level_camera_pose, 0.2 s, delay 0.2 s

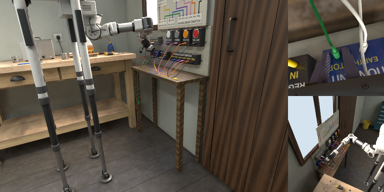R 100 197 1721, 55 78 30, -46 -1 89, 24. Base. Camera 1061, -2 33 94, 100 5 0
R525549680555578530454499589024 B500500500

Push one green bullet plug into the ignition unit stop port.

R524544679556577531453499588040
